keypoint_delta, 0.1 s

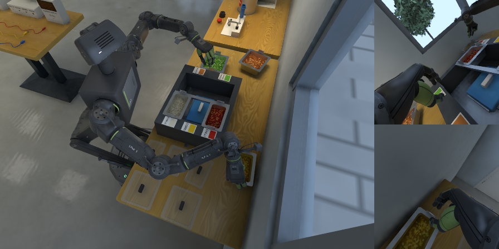R 240 935 318, 37 92 13, -7 17 -98, 30, tips 15 24 124, 24 69 125, 6 70 125, -10 40 66, -22 39 60. L 110 840 954, 32 89 -31, -64 45 62, 30, tips 15 -24 125, 24 -69 126, 6 -69 125, -10 -40 66, -22 -39 60. Base. Camera 1065, -1 84 54, 100 1 0

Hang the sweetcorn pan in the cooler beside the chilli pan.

R504521503504498499499500500t500499500i500500500m500500500r500500500l500500500 L517493512501500503505506519t501500500i500500500m500500500r500500500l500500499 B500500500
